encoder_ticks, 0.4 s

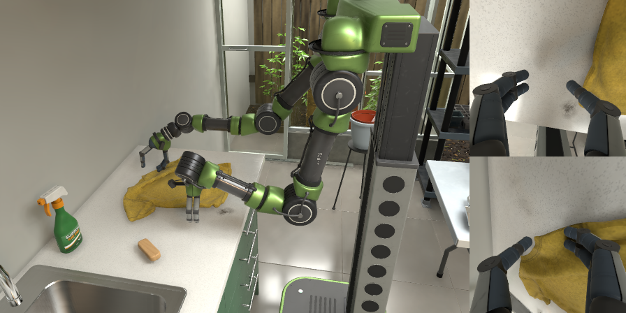R joints -5 33 59 45 -37 130, 797 -79 174, 38 25 -89, -75 -48 -45, 50, tips 0 -34 145, 12 33 146, -12 33 147. L joints 8 6 112 43 -106 107, 506 207 195, 8 0 -100, 17 -99 1, 59, tips 0 39 145, 12 -37 147, -12 -38 147. Torso joints 685. Base. Camera 104 1168 994, 22 -84 -50, -97 -23 -5
1990,2424,2724,2565,1623,3523,50,0,-34,145,12,33,146,-12,33,147,2140,2115,3324,2534,839,3265,59,0,39,145,12,-37,147,-12,-38,147,685,0,0,2048

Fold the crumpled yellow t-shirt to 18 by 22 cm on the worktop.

1991,2433,2706,2575,1641,3509,50,0,-33,145,12,33,146,-12,34,147,2140,2115,3324,2534,839,3265,60,0,39,145,12,-37,147,-12,-38,147,685,0,0,2048
